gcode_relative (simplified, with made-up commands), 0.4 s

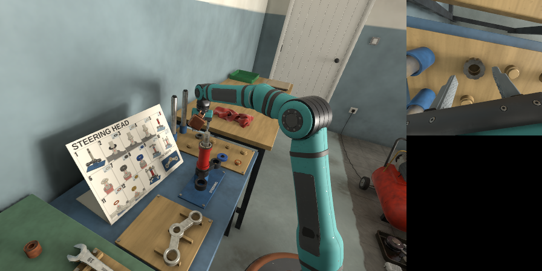R 870 -112 57, 0 0 -100, -68 -74 0, 66. Camera 124 575 642, 61 -59 -52, -64 -76 11

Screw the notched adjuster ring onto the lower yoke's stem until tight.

G91 G1 X-0.1 Y0.6 Z-26.5 A0.1 B0.1 C-2.5 S65.7
